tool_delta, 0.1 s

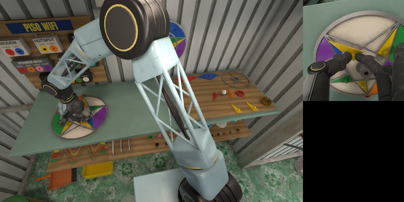R -397 665 450, -3 100 3, -100 -3 1, 6, tips 0 -15 175, 30 102 174, 0 13 178, -30 95 176. Base. Camera 723, 0 75 66, 100 0 0

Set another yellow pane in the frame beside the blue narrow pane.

R500499502499500500494t500510496i500506496m500484493r500499501 B500500500
